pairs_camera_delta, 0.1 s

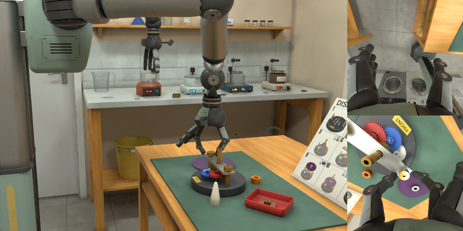R 119 113 1185, -1 98 21, -88 -11 46, 33, tips 0 -27 145, 23 102 129, 0 24 147, -23 102 129. L -92 -215 1664, -1 98 22, 28 21 -94, 126, tips 0 76 145, 23 -74 147, 0 -74 147, -23 -74 147. Base. Camera 1320, 1 -98 -22

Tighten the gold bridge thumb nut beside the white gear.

R: position x=+0 y=+0 z=-1 rotation rx=+0.1 ry=-25.9 rz=-5.7 grip=-1 thumb thumb_x=+0 thumb_y=+0 thumb_z=+0 index index_x=+0 index_y=+0 index_z=+0 middle middle_x=+0 middle_y=+0 middle_z=+0 ring ring_x=+0 ring_y=+0 ring_z=+0 | L: position x=+0 y=+0 z=+0 rotation rx=+0.1 ry=+0.0 rz=+0.0 | base forward=+0 left=+0 turn_left=+0.0
